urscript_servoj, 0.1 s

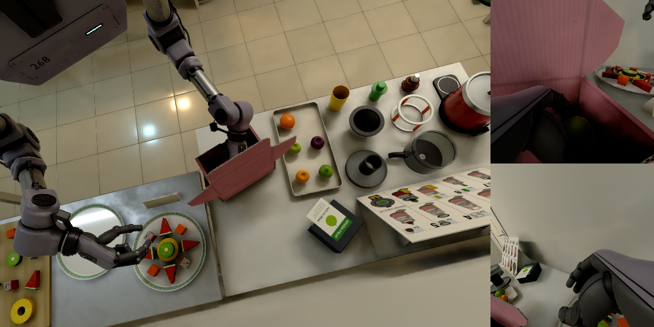R joints -16 16 131 48 -62 30, 403 -165 248, 3 77 -64, 100 -4 0, 31, tips 15 24 124, 22 69 125, 5 69 125, -11 40 66, -27 38 60. L joints -22 -2 104 46 -53 -17, 322 101 33, -8 -63 -77, -99 16 -3, 75, tips 15 -2 124, 25 -91 125, 5 -92 125, -11 -40 66, -27 -37 60. Torso joints 559. Base. Camera 625 90 938, -30 10 -95, 58 80 -10
servoj([-0.2794, 0.2880, 2.2832, 0.8381, -1.0810, 0.5246]) # right
rq_move(173) # right
set_thumb([0.015, 0.024, 0.124]) # right
set_index([0.022, 0.069, 0.125]) # right
set_middle([0.005, 0.069, 0.125]) # right
set_ring([-0.011, 0.040, 0.066]) # right
set_little([-0.027, 0.038, 0.060]) # right
servoj([-0.3774, -0.0431, 1.8119, 0.8110, -0.9263, -0.2927]) # left
rq_move(56) # left
set_thumb([0.015, -0.002, 0.124]) # left
set_index([0.025, -0.091, 0.125]) # left
set_middle([0.005, -0.092, 0.125]) # left
set_ring([-0.011, -0.040, 0.066]) # left
set_little([-0.027, -0.037, 0.060]) # left
set_torso([0.559])
set_base([0.000, 0.000, 0.0000])

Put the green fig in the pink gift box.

rq_move(174) # right
set_thumb([0.015, 0.023, 0.125]) # right
set_index([0.022, 0.069, 0.126]) # right
set_middle([0.005, 0.070, 0.125]) # right
set_ring([-0.011, 0.039, 0.067]) # right
servoj([-0.4118, -0.0519, 1.9508, 0.7540, -1.0032, -0.2068]) # left
set_index([0.025, -0.092, 0.125]) # left
set_middle([0.005, -0.091, 0.125]) # left
